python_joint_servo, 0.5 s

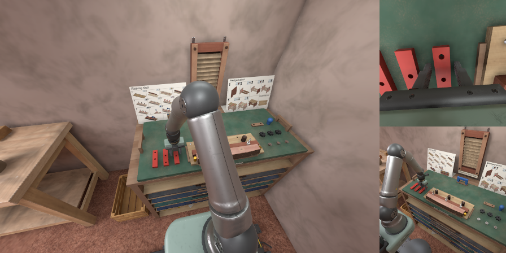R joints -13 35 4 113 -4 33 20, 494 134 38, 0 0 -100, 0 -100 0, 46. Torso joints 572. Base. Camera 14 135 719, 71 -14 -69, -19 -98 0
arm.servo_j([-0.234, 0.606, 0.067, 1.966, -0.072, 0.574, 0.347])
arm.gripper.move(0.046)
torso.move(0.572)
base.move(0.000, 0.000, 0.000)

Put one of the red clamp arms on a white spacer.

arm.servo_j([-0.235, 0.605, 0.065, 1.966, -0.070, 0.573, 0.353])
arm.gripper.move(0.019)
